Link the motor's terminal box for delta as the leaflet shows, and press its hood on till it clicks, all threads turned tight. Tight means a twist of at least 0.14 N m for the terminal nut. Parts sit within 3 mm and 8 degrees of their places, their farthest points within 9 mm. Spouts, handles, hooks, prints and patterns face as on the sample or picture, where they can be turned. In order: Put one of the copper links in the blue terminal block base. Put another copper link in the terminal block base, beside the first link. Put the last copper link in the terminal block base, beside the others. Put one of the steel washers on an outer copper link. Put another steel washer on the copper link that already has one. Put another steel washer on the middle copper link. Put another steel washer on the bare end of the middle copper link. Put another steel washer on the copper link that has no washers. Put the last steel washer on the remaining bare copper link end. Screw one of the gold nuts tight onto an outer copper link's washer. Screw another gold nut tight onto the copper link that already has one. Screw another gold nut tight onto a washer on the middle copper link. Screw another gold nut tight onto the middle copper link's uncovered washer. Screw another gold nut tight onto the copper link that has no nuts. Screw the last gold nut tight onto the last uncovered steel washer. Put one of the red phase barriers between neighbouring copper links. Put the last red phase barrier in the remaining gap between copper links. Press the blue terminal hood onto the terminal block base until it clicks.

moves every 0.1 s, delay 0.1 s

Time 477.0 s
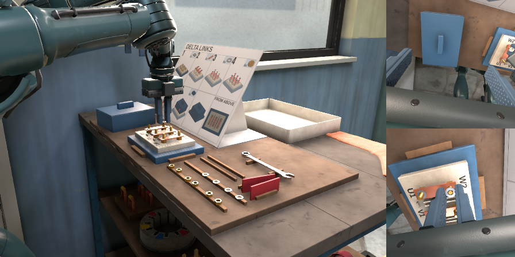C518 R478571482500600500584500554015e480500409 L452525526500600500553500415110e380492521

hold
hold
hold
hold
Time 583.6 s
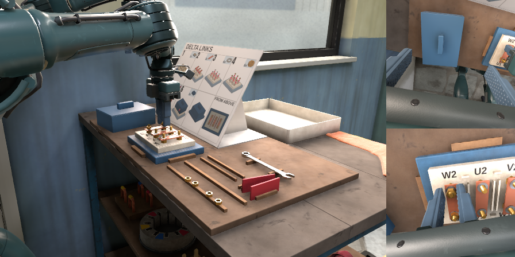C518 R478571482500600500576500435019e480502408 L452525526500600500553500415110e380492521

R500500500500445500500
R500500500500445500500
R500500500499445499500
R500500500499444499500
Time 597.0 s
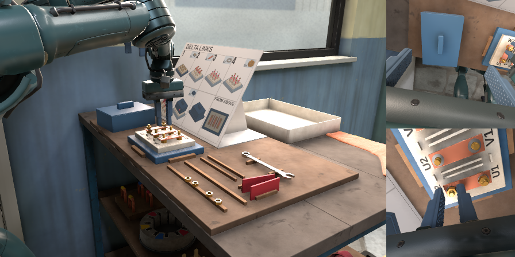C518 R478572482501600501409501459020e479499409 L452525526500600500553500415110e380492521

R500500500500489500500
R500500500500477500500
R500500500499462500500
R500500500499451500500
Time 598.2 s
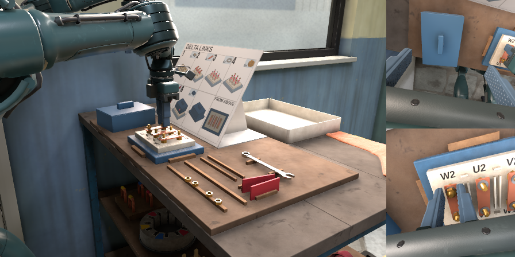C518 R478572482500600500569500428020e481503408 L452525526500600500553500415110e380492521

R500500500500444500500
R500500500500444500500
R500500500500444500500
R500500500499445500500
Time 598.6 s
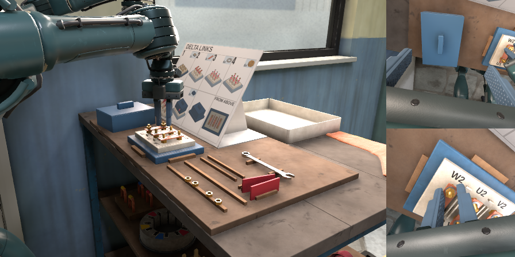C518 R478572482500600501600500500020e481505408 L452525526500600500553500415110e380492521

R500500500499444500500
R500500500500444500500
R500500500500445500500
R500500500500445500500
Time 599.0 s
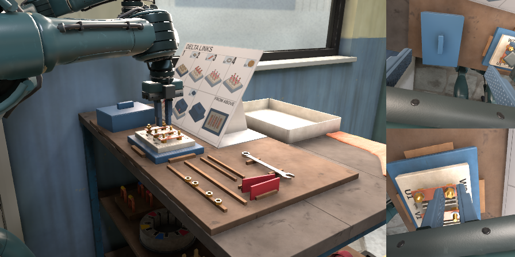C518 R478572482500600500569500572020e481506408 L452525526500600500553500415110e380492521

R500500500500445499500
R500500500500444499500
R500500500499445500500
R500500500499444500500
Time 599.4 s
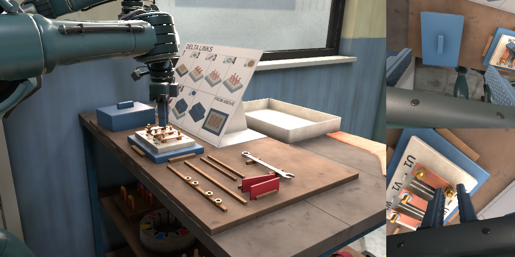C518 R478572482501600500496500600020e482507408 L452525526500600500553500415110e380492521

R500500500499444500500
R500500500500446500500
R500500500500456500500
R500500500500468500500
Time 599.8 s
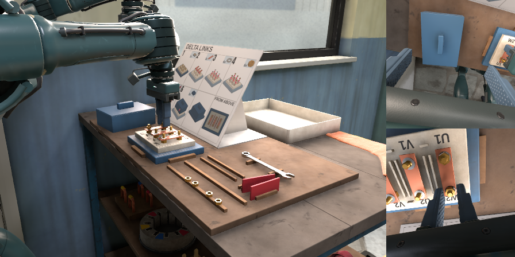C518 R478572482500600501429500570020e482508407 L452525526500600500553500415110e380492521

R500500500500483500500
R500500500500494500500
hold
R499500500500500500480
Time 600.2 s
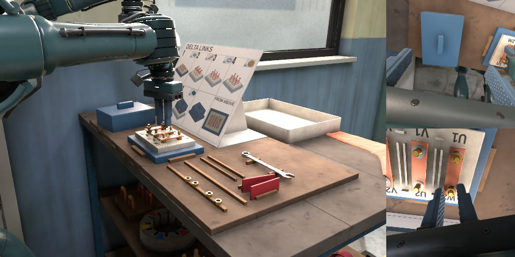C518 R478572482500600501419500558020e482508407 L452525526500600500553500415110e380492521

hold
hold
hold
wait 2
R500500501500510500500e498496502 Le499500500
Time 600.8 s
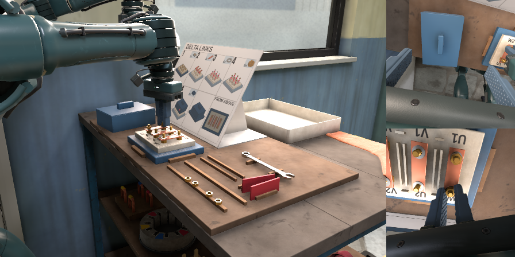C518 R478572482500600501419500558013e482508407 L452525526500600500553500415110e380492521

R500500501500522500500
R500500501500536500500
R500500500500548500500
R500500501500554500500
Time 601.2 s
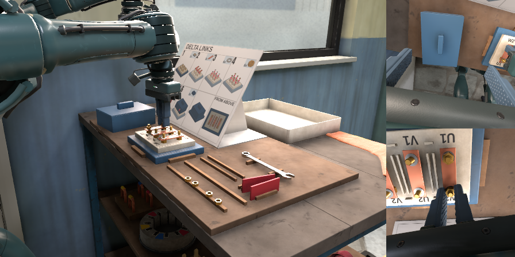C518 R478572482500600501447500585013e482507408 L452525526500600500553500415110e380492521

R500500501500555500500
R500500501501554500500
R500500501501554500500
R500500501501555500500
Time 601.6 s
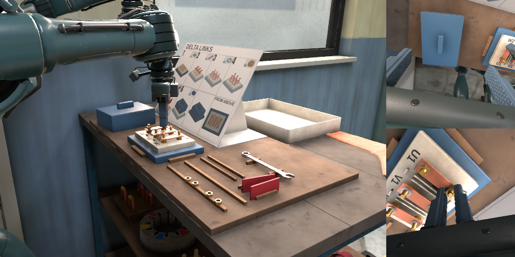C518 R478572482501600500522500597013e481506408 L452525526500600500553500415110e380492521

R500500501501556500500
R500500502502556500500
R500500502502554500500
R500500502502555500500
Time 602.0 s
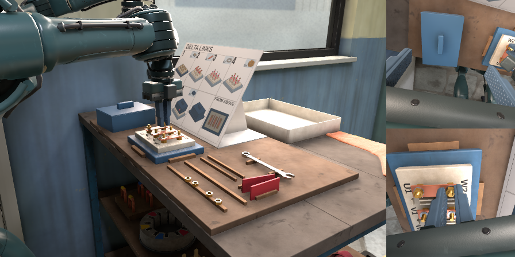C518 R478572482500600500585500552013e481505408 L452525526500600500553500415110e380492521

R501500502501556500500
R501500502501555500500
R501500502501555500500
R501500502501555500500e499494500
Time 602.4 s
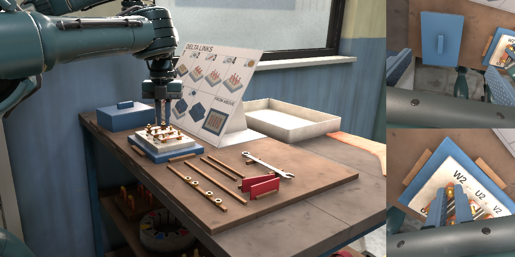C518 R478572482500600500599500485013e481505408 L452525526500600500553500415110e380492521

R501500502502553499500
R501500502501541499500
R502500502501530500500
R502500502501524500500
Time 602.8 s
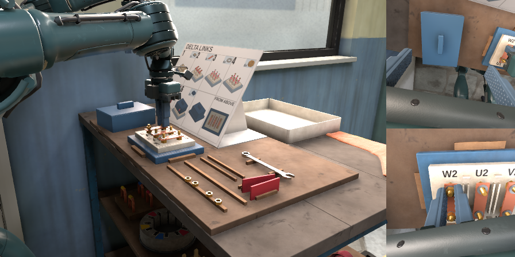C518 R477572482500600500561500421013e480503408 L452525526500600500553500415110e380492521

R502500502501522500500
R502500502501522500500
R502500502501521500500
R502500502501516499500
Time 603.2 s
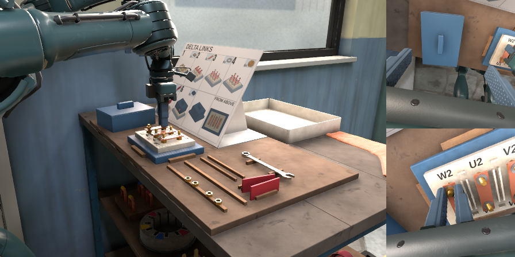C518 R477572482500600500533500406013e480502409 L452525526500600500553500415110e380492521

R500500500500498500500
hold
hold
hold
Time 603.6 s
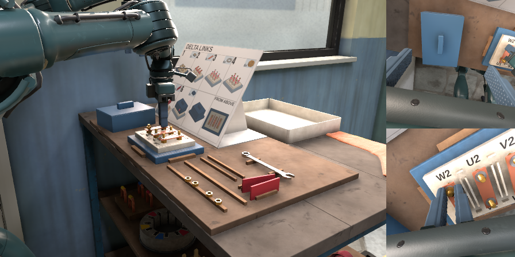C518 R477572482500600500531500405012e480502408 L452525526500600500553500415110e380492521

hold
R500500500500499500510
R500500500500499500507
hold
hold
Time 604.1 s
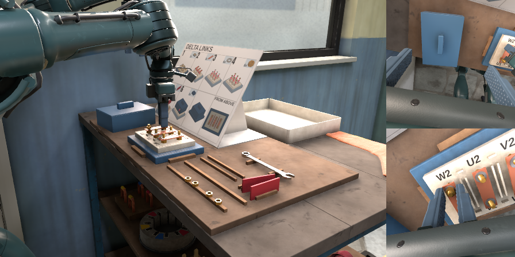C518 R477572482500600500532500405019e480502408 L452525526500600500553500415110e380492521

hold
R500496500
R500491500500498500504
R501486498500494500500
R502485494500489500500
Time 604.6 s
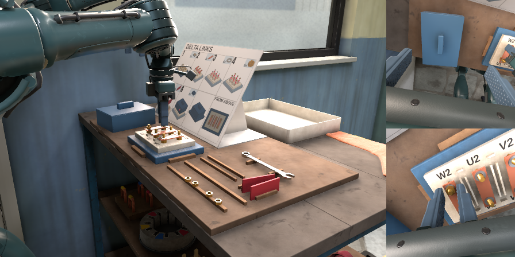C518 R477569482500600500534500406023e481500408 L452525526500600500553500415110e380492521

R504488487500485500500
R506494480500483500500
R507497477500481500500
R506499476500480500500
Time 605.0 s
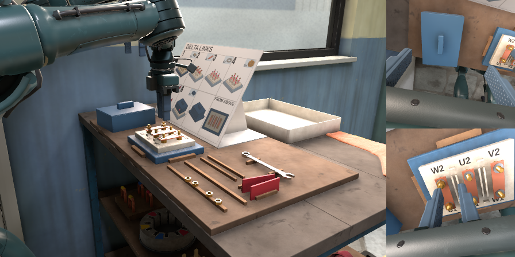C518 R479565476500600500554500416023e487497401 L452525526500600500553500415110e380492521

R506500476500480500500
R506501477499481501500
R507501477499481501500
R507501476500481500500
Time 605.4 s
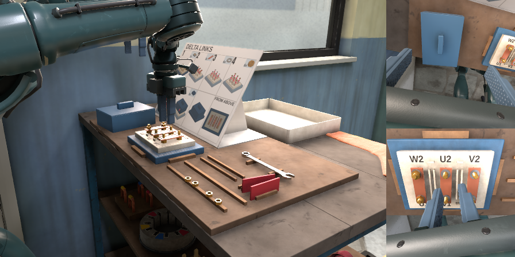C518 R482565467500600500574500432023e493495394 L452525526500600500553500415110e380492521

R507501476500481500500
R506501476500481500500
R506502476500481500500
R506502477500481500500
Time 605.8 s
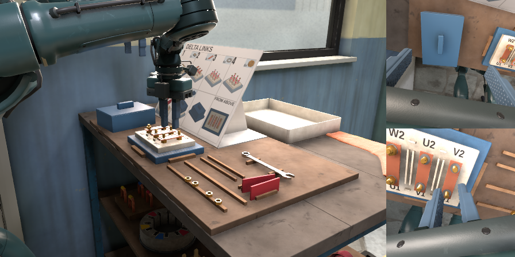C518 R485566456500600501591500459023e500495382 L452525526500600500553500415110e380492521

R507502477499481500500
R507501476499481500500
R506501476500481500500
R506501476500480501500
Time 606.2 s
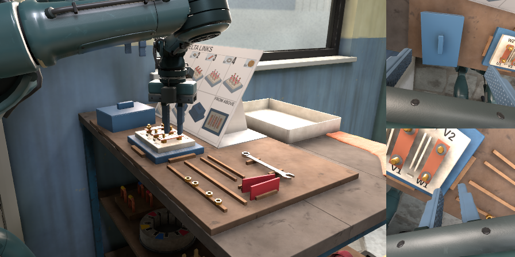C518 R488566446500600500599500486023e504495373 L452525526500600500553500415110e380492521

R507502476500480500500
R507502476499481500500
R506501476499481500500
R506501477500481500500
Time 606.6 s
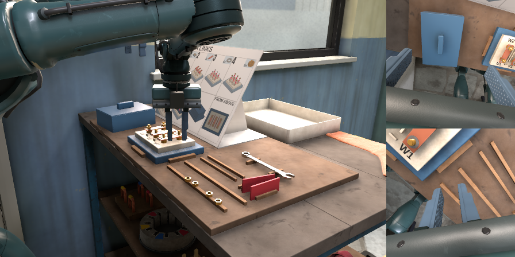C518 R491567436500600500599500515023e506495363 L452525526500600500553500415110e380492521

R507501477500481500500
R507502476500481501500e502498476
R506502476500481500500
R506503477500481500500
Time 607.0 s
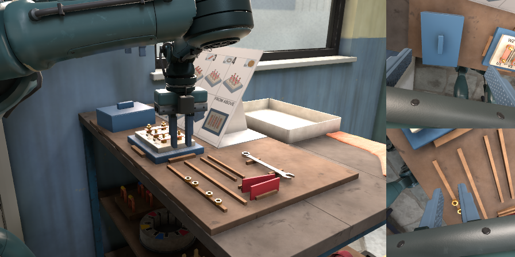C518 R494567426500600501591500542023e507495352 L452525526500600500553500415110e380492521

R506505477499480500500
R506508478499480500500
R505512483500482500500
R503515489500484500500
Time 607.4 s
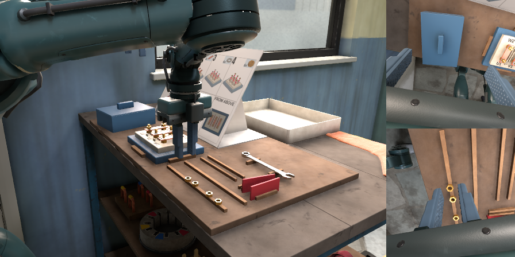C518 R497570417500600500575499566023e507497344 L452525526500600500553500415110e380492521

R501515495500487500500
R500513499500490500500
R500509500500493500500
R500507500500495500500
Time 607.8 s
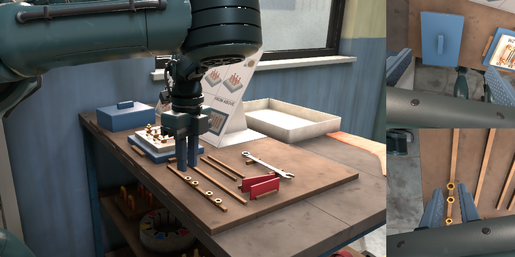C518 R497575415500600500564499577023e508499343 L452525526500600500553500415110e380492521

hold
hold
R500500500
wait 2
R501503500
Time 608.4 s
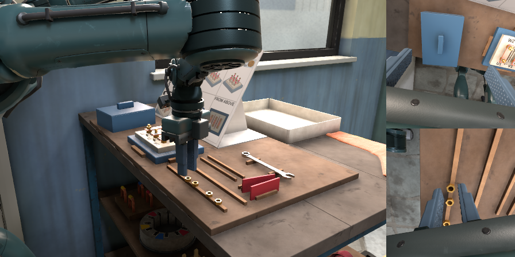C518 R497577415500600500560499580023e508500343 L452525526500600500553500415110e380492521

R501506499
R501508499
R501509499
R501508499499499500500
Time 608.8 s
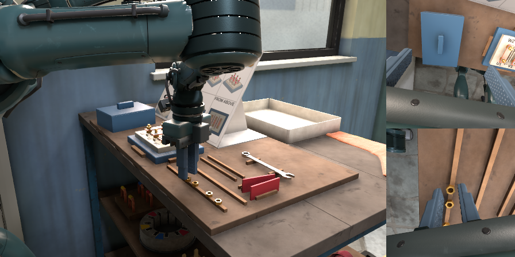C518 R498580414500600500560499580023e508502343 L452525526500600500553500415110e380492521

R500506500
R500503500500500500500
hold
R500500500
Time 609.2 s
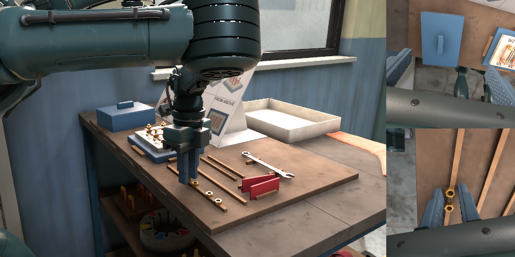C518 R498582414500600500560500580023e508503344 L452525526500600500553500415110e380492521

R500500501500500500486
hold
R500500500
hold
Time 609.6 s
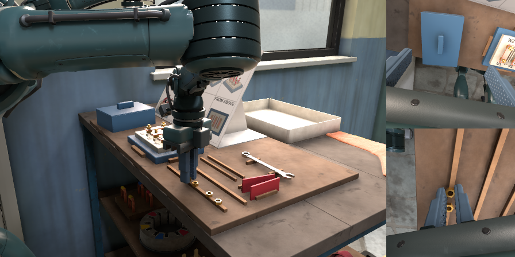C518 R498582414500600500560500580012e508503344 L452525526500600500553500415110e380492521

hold
R500496500
R500491500500499500497
R500483500500496500497
R500477501500491500497
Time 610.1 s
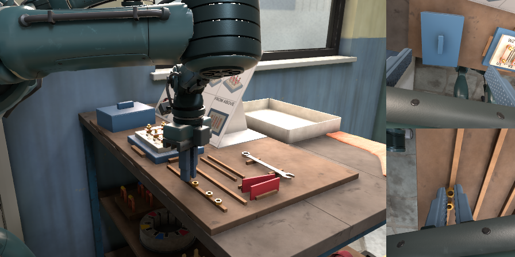C518 R498580414500600500560500580012e508502344 L452525526500600500553500415110e380492521

R498471505500487500497e498483502
R495468511500483500497
R490473521500481500497
R487482530500481500497
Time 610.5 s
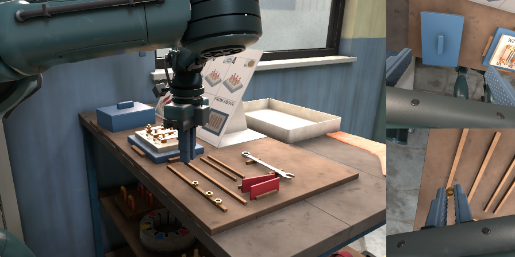C518 R496567417501600500541500591012e507495346 L452525526500600500553500415110e380492521

R485491536500481500497
R484497538500480500497
R483500538500480501497
R483500538500480500497
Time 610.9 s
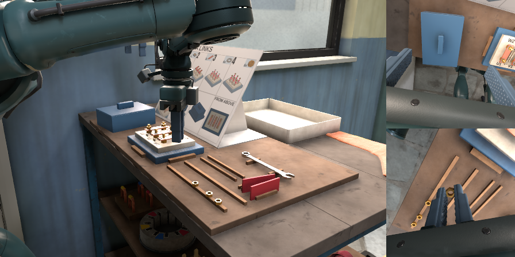C518 R490564432500600500513500599012e506495363 L452525526500600500553500415110e380492521

R483500538500481500497
R483500538500481500497e489501538
R484500538501481500497e487501537
R484500538501481500497
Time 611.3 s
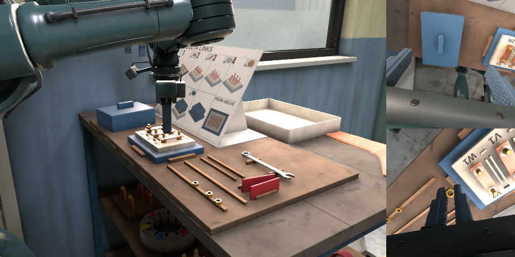C518 R482564448500600499485501599012e501496379 L452525526500600500553500415110e380492521

R485501535501482500497
R487502531500484500497
R489504525500487500497
R492506519501489500497
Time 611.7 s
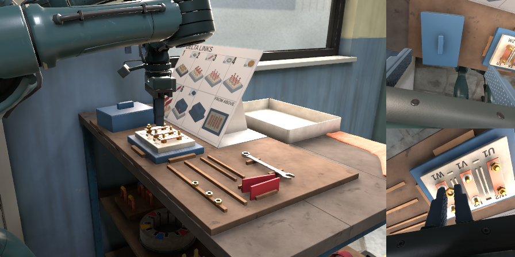C518 R476564462500600499461501592012e495499392 L452525526500600500553500415110e380492521

R496508510501493500505
R499508503500497500500
R500505500500499500500
hold
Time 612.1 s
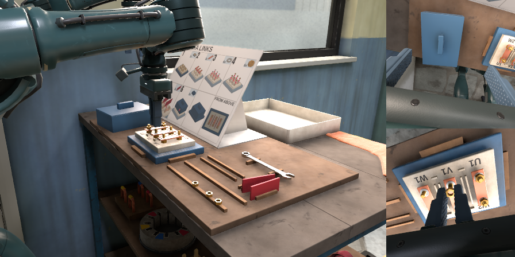C518 R474567466500600500453500588012e493500394 L452525526500600500553500415110e380492521

hold
hold
R500501500
R500503500
R500505500500500499500
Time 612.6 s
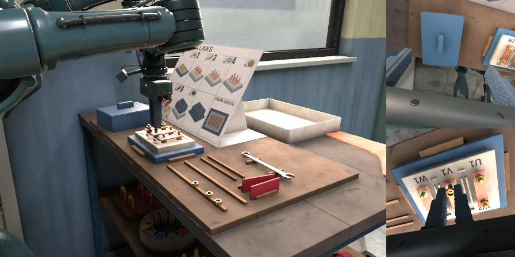C518 R474568466500600500453500588012e493501394 L452525526500600500553500415110e380492521

R500506500
R500506500
R500506500
R500505500
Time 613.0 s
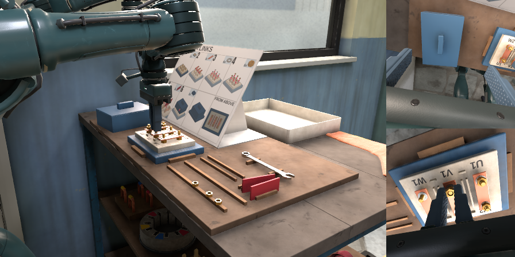C518 R474570466501600500453500588012e493502395 L452525526500600500553500415110e380492521

R500500500
hold
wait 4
R500500500500510500500
R500500500500523500500
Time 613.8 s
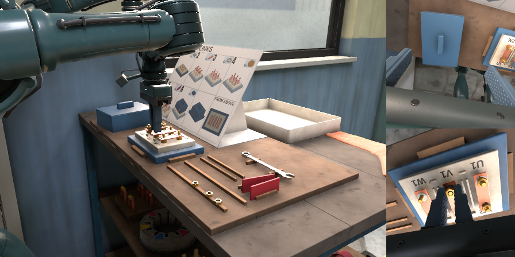C518 R474570466501600500453500588012e493502395 L452525526500600500553500415110e380492521

R500500500500537500500
R500500500500546500500
R500500500501551500500
R500500500501552500500
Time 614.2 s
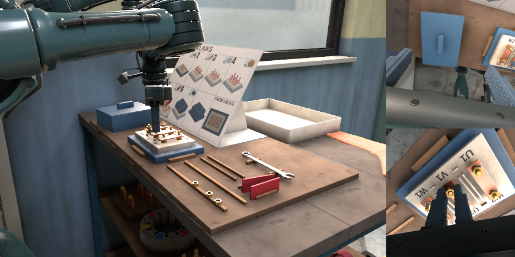C518 R474570466500600500499500600012e493501395 L452525526500600500553500415110e380492521

R500500500501553500500
R500500500501552500500
R500500501501552500500e498493502
R500500501501552500500
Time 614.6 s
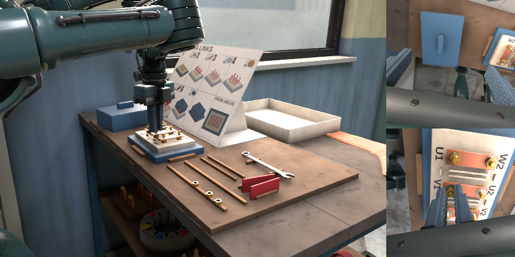C518 R474570466500600500575500566012e493499395 L452525526500600500553500415110e380492521

R500500501501552500500
R500500501501553500500
R500500501501553499500
R500500501501552499500
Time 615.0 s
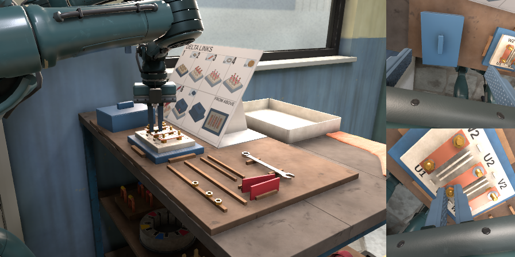C518 R474571466500600500600500496012e492497395 L452525526500600500553500415110e380492521

R500500501501552500500
R501500501501553500500
R501500501501553500500
R501500501501552500500e497491502
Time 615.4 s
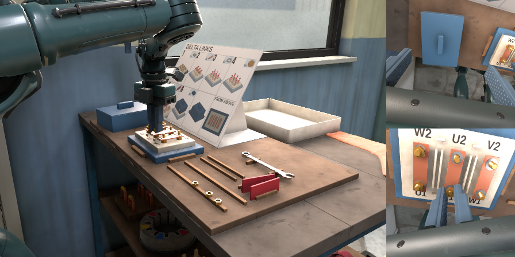C518 R474571466500600500570500429012e492495396 L452525526500600500553500415110e380492521

R501500501501553500500
R501500500501553500500
R501500500501553500500
R501500500501553500500
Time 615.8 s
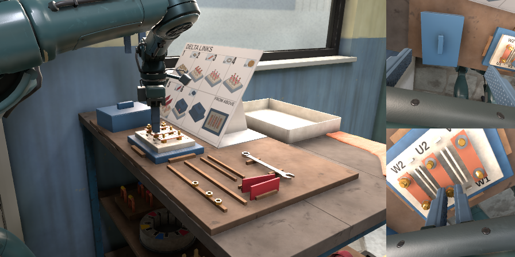C518 R474571466500600500501500400012e490492396 L452525526500600500553500415110e380492521

R501500500500553500500
R501500500500550500500
R501500500500542500500
R501500500500531500510
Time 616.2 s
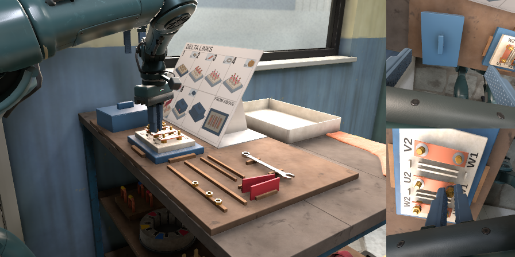C518 R474571466500600500434500425012e489489397 L452525526500600500553500415110e380492521

R501500500500517500507
R500500500500506500500
hold
R500500500500498500500
